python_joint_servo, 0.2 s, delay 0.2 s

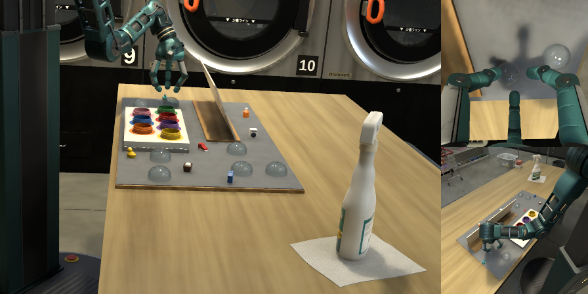R joints -90 17 98 -43 -108 -108, 150 384 80, 0 -1 -100, -100 -3 0, 44, tips 0 -30 152, 26 15 152, -26 15 152. Torso joints 696. Base. Camera 1205 -1396 560, -41 86 -31, 89 45 8
arm.servo_j([-1.574, 0.291, 1.711, -0.744, -1.884, -1.884])
arm.gripper.move(0.044)
arm.move_thumb(0.000, -0.030, 0.152)
arm.move_index(0.026, 0.015, 0.152)
arm.move_middle(-0.026, 0.015, 0.152)
torso.move(0.696)
base.move(0.000, 0.000, 0.000)

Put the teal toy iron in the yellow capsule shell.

arm.servo_j([-1.680, 0.462, 1.398, -0.704, -1.732, -1.824])
arm.move_thumb(0.000, -0.031, 0.152)
arm.move_index(0.027, 0.015, 0.152)
arm.move_middle(-0.026, 0.016, 0.152)
base.move(0.000, 0.000, 0.001)
